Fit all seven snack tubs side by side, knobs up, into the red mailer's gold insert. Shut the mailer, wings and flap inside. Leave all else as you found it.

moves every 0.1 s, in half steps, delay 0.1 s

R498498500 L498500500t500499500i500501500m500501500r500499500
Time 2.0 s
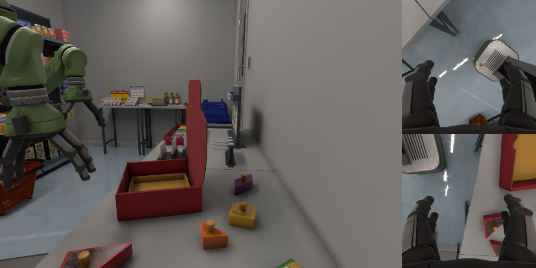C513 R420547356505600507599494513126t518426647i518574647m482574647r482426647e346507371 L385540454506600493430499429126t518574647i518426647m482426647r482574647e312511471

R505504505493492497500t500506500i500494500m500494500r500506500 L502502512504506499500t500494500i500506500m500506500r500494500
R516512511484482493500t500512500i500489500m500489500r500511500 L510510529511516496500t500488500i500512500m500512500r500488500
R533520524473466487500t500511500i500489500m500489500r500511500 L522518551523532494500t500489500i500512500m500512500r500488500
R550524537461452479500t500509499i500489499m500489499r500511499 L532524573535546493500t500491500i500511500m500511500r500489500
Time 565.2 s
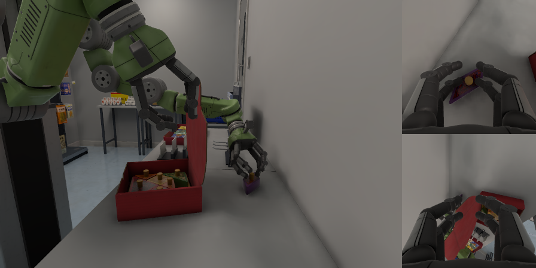C513 R490514346544585530415550483024t518480646i518520647m482520647r482480646e407507356 L540566409522566428404500471025t518520646i518480646m482480647r482520647e451506462

hold
Lt500496500i500505500m500505500r500495500
hold
Lt500496500m500505500r500495500
Lt500496500i500505500m500505500r500495500
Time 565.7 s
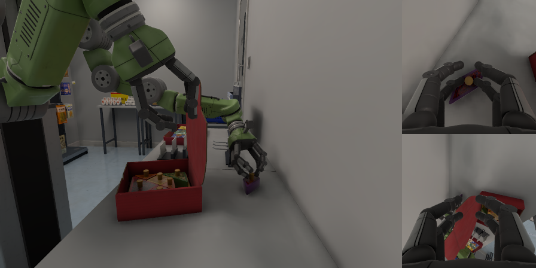C513 R489514346544585530415550483024t518480646i518520647m482520647r482480646e407507356 L540566409522566428404500471018t518517646i518483647m482483647r482517647e451506462

Lt500496500i500505500m500505500r500495500
Lt500496500i500505500m500501500r500499500
Lt500496500i500505500
Lt500496500i500505500m500500499r500500499
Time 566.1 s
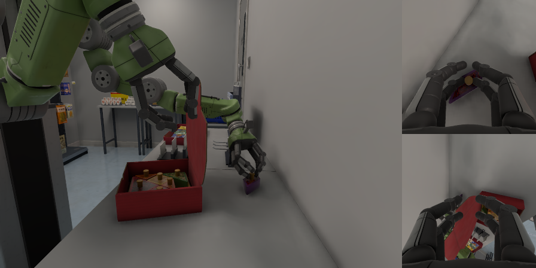C513 R489514346544585530415550483024t518480646i518520647m482520647r482480646e407507356 L540566409522566428404500471008t518512646i518489647m482485647r482515647e451506462

Lt500496500i500505500
Lt500496500i500505500
Lt500496500i500504500
Lt500499500i500502499m500502499r500498499
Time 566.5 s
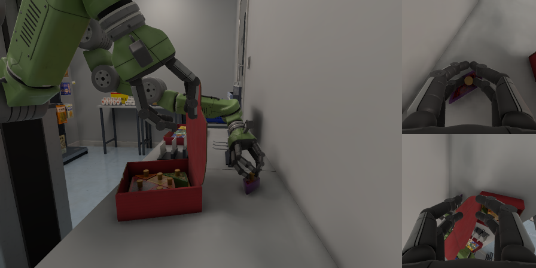C513 R489514346544585530415550483024t518480646i518520647m482520647r482480646e407507356 L540566409522566428404500471000t518508647i518494647m482484647r482515647e451506462

Lt500497498i500506497m500507498r500493498
Lt500498498i500505497m500506498r500494498
L492488502t500497498i500505497m500506498r500494498
L486474503t500497499i500505498
L464468505500502500500
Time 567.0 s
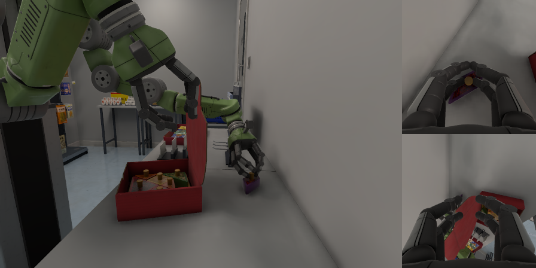C513 R490514346544585530415550483024t518480646i518520647m482520647r482480646e407507356 L539566409522566428404500471000t518508646i518495646m482486646r482514646e451507462

L432476506500508500500
L410490508500512500500
L404502509498514500500
L420514508498512500500
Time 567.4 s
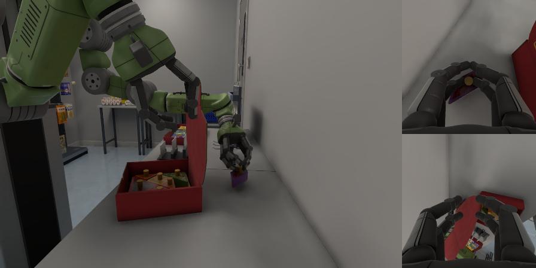C513 R489514346544585530415550483024t518480646i518520647m482520647r482480646e407507356 L527561410519566428403501475000t518507646i518495646m482486646r482514646e439509464

L452526504
L478526502
hold
L496502501
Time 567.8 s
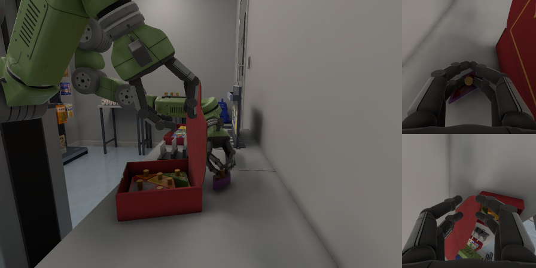C513 R489514346544585530415550483024t518480646i518520647m482520647r482480646e407507356 L516566411516566426402500480000t518507646i518495646m482486646r482514646e430513465

hold
Lt500498499i500504498
hold
hold
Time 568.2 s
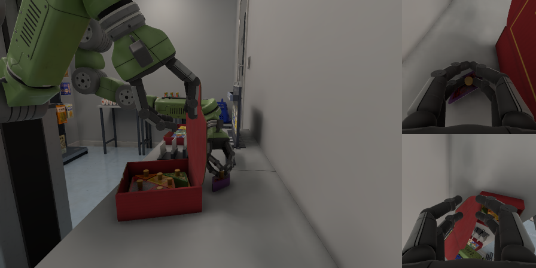C513 R489514346544585530415550483024t518480646i518520647m482520647r482480646e407507356 L516566411515566426402500480000t518507646i518495646m482486646r482514646e430513465

hold
hold
hold
hold
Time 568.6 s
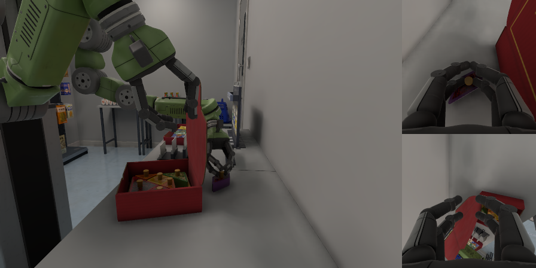C513 R489514346544585530415550483024t518480646i518520647m482520647r482480646e407507356 L516566411515566426402500480000t518508646i518495646m482486646r482514646e430513465

hold
hold
Lt500502499i500499499m500503499r500497499
Lt500508500i500491500m500498500r500502500
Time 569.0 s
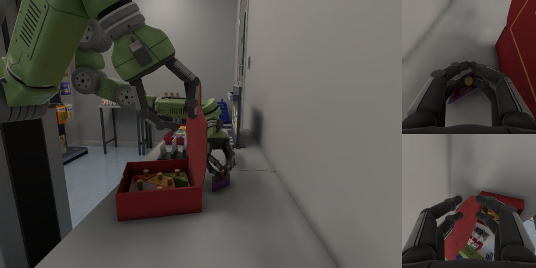C513 R489514346544585530415550483024t518480646i518520647m482520647r482480646e407507356 L516566411515566426402500480000t518508646i518495646m482486646r482514646e430513465

Lt500512500i500485500m500495500r500505500
Li500486501m500495500r500506500
Li500492501m500495500
Lm500498500
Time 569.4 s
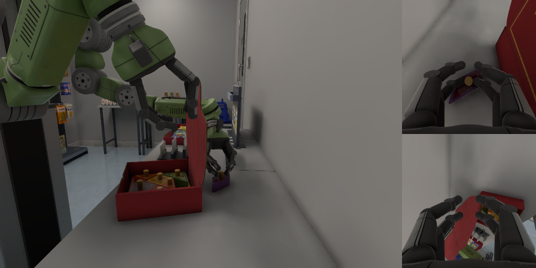C513 R489514346544585530415550483024t518480646i518520647m482520647r482480646e407507356 L516566411515566426402500480019t518518646i518483646m482482646r482518646e430513465

Lr500501500
L498496500
L498484500
L498470502
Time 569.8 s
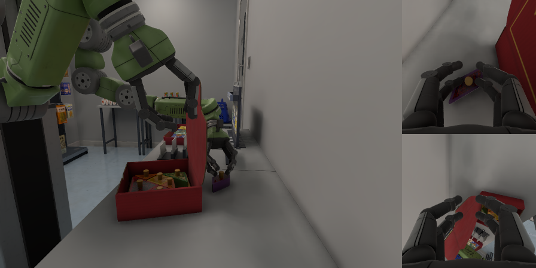C513 R489514346544585530415550483024t518480646i518520647m482520647r482480646e407507356 L516566411515566426402500480024t518520646i518480647m482480646r482520646e430513465

L495460513
L492458522
L496466509498504500500
L502480489498508500500
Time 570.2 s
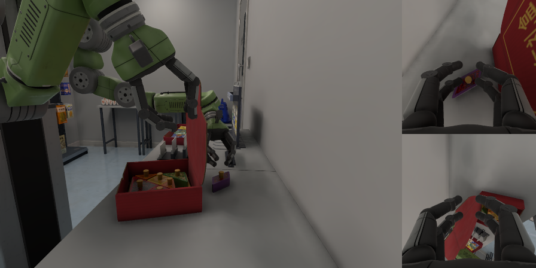C513 R489514346544585530415550483024t518480646i518520647m482520647r482480646e407507356 L515558414515566426402500480024t518520646i518480647m482480646r482520646e429511466

L503502485
L502518489500504500500
L499516496
L498504498
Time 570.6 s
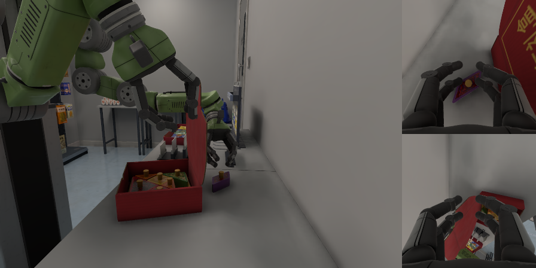C513 R490514346544585530415550483024t518480646i518520647m482520647r482480646e407507356 L516559411512565425401500484024t518520646i518480647m482480646r482520646e431510465

hold
hold
L498512500
L498528502
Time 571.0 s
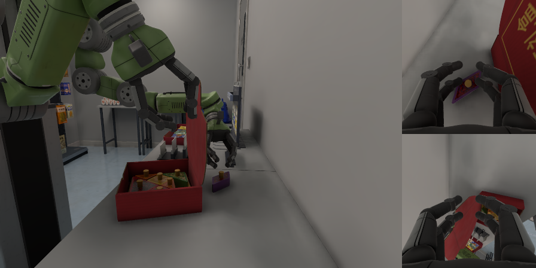C513 R489514346544585530415550483024t518480646i518520647m482520647r482480646e407507356 L516559411512565425401500484024t518520646i518480647m482480646r482520646e431510465

L498534502
L498530500
L498516500
hold
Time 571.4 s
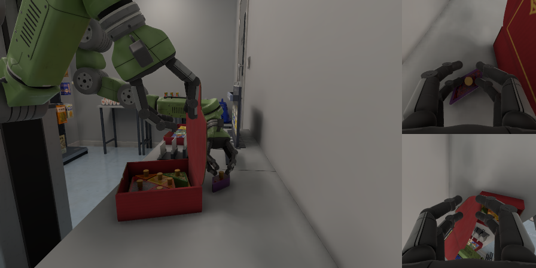C513 R490514346544585530415550483024t518480646i518520647m482520647r482480646e407507356 L516566411512565425401500484024t518520646i518480647m482480646r482520646e432512465

L498498500502500500500
hold
hold
Lt500499501i500503500m500502500r500498500
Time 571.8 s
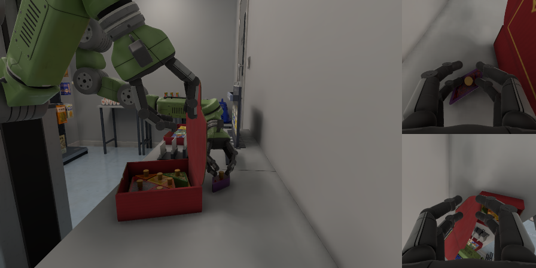C513 R489514346544585530415550483024t518480646i518520647m482520647r482480646e407507356 L516566411512566426401500484024t518520646i518480647m482480646r482520646e432512465

Lt500496501i500505500m500505500r500495500
Li500505500
Lt500495500i500505500m500505500r500495500
Lt500494500i500505500m500505500r500495500
Lt500494500i500505500m500505500r500495500
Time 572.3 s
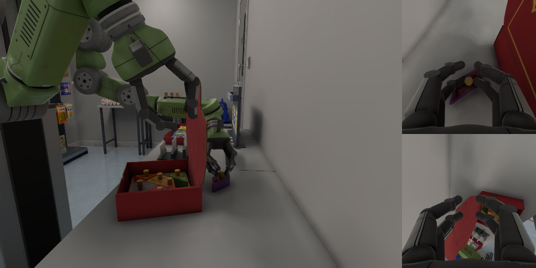C513 R489514346544585530415550483024t518480646i518520647m482520647r482480646e407507356 L516566411512566426401500484015t518516647i518485647m482484647r482516647e432512465

Lt500494500i500506500m500500499r500501500
Lt500494500i500506500m500499500r500501500
Lt500494499i500506499m500499499
Lt500498499i500503499m500504499r500495499
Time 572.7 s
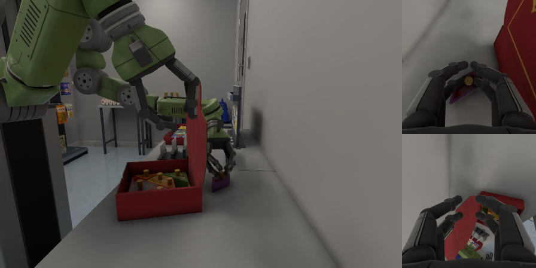C513 R489514346544585530415550483024t518480646i518520647m482520647r482480646e407507356 L516566411512566426401500484001t518508647i518491647m482484647r482516647e432512465

L498496502t500496498i500506497m500509497r500490497
L504484501t500497498m500508498r500491497
L515472503i500505498r500493498
L538466507500496500500
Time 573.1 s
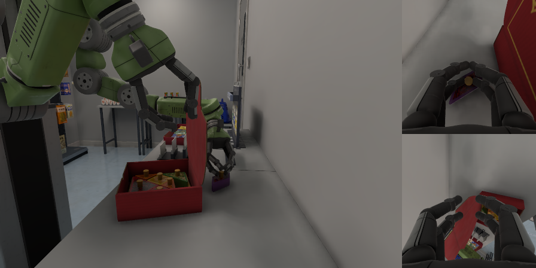C513 R489514346544585530415550483024t518480646i518520647m482520647r482480646e407507356 L516566411512566426401500484000t518506646i518494646m482485646r482514647e432512465

L562472512500490500500
L573480516500480500500t500497499
L571490516500472500500i500504498
L563494518500466498500
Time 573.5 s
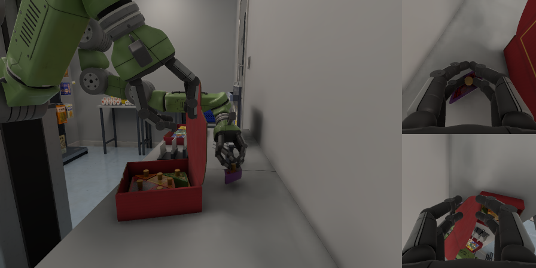C513 R489514346544585530415550483024t518480646i518520647m482520647r482480646e407507356 L528560413517566427403500477000t518506646i518494646m482485647r482514647e440508465

L558496517500464498500
L556500517500464498500
L558502517502464498500
L556512517502466500500
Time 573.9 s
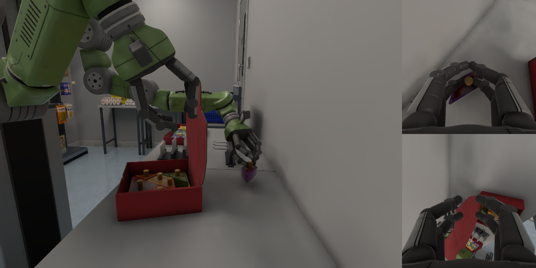C513 R489514346544585530415550483024t518480646i518520647m482520647r482480646e407507356 L541560417534565432411500455000t518506646i518494646m482485647r482514647e444508465

L552520514500470500500
L535526509500478498500
L515526505500486498500
L502518502t500498499
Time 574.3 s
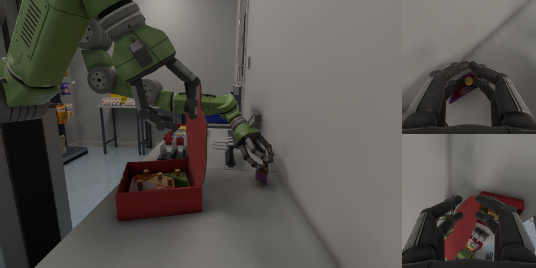C513 R490514346544585530415550483024t518480646i518520647m482520647r482480646e407507356 L552563419546566440421499439000t518506646i518494646m482485647r482514647e447508464

hold
hold
hold
hold
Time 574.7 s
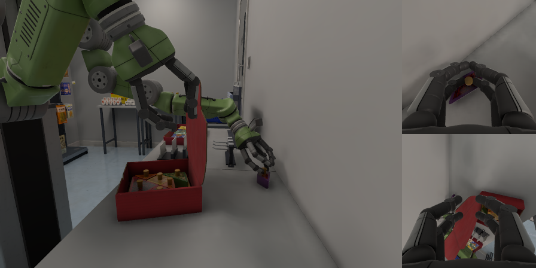C513 R489514346544585530415550483024t518480646i518520647m482520647r482480646e407507356 L553566420549565442423500436000t518507646i518494646m482485647r482514647e447508463

Li500503499
Lt500502499i500499499m500504498r500496498
Lt500509500i500491500m500499499r500502499
Lt500513501i500487501m500495500r500505500
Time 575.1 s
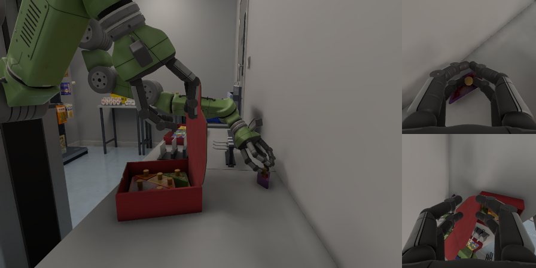C513 R489514346544585530415550483024t518480646i518520647m482520647r482480646e407507356 L553566420549565442423500436000t518507646i518493646m482485647r482514647e447508463

Lt500511501i500488501m500495500r500506500
Lm500495500
Lm500498500r500502500
hold
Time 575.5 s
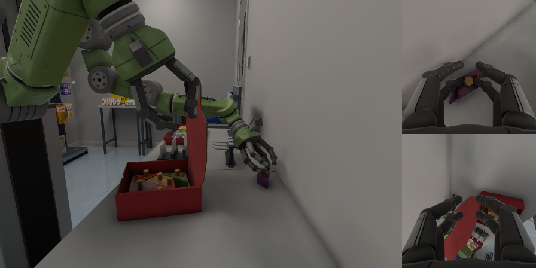C513 R489514346544585530415550483024t518480646i518520647m482520647r482480646e407507356 L553566420549565442423500436023t518520647i518481647m482481647r482520647e447508463

L498496500
L498482500
L496466503502500500500
L489458508507506503500
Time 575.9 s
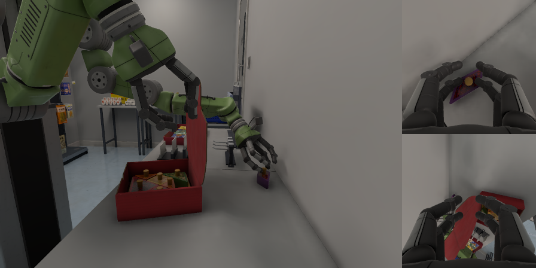C513 R490514346544585530415550483024t518480646i518520647m482520647r482480646e407507356 L553564420549565442423500436024t518520647i518480647m482480647r482520647e447508463

L484458511512512508500
L495468503512514510500
L509482492510514508500
L512504489507512507500
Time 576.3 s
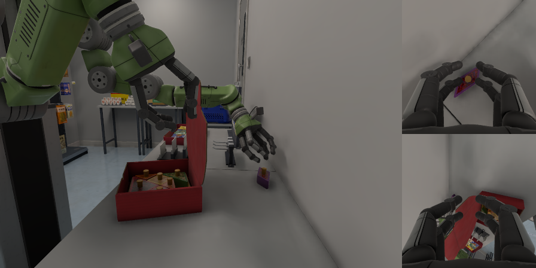C513 R489514346544585530415550483024t518480646i518520647m482520647r482480646e407507356 L552557421541572444419501442024t518520647i518480647m482480647r482520647e448503463

L507518493505510503500
L500516498502506502500
hold
hold
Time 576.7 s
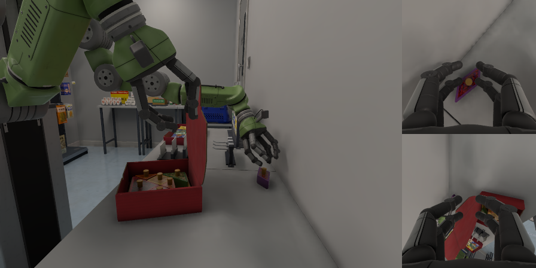C513 R490514346544585530415550483024t518480646i518520647m482520647r482480646e407507356 L553560419536574443415500447024t518520647i518480647m482480647r482520647e455500462

hold
L500514498
L499528496
L498534498
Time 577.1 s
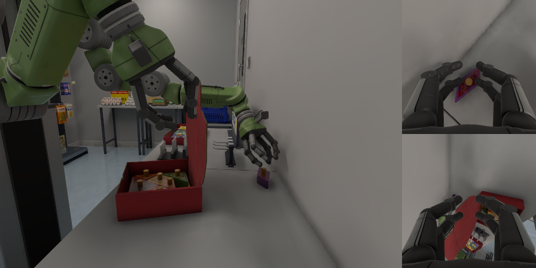C513 R489514346544585530415550483024t518480646i518520647m482520647r482480646e407507356 L553562419536574444415500447024t518520647i518480647m482480647r482520647e455500462

L498528500
hold
L496502501
hold
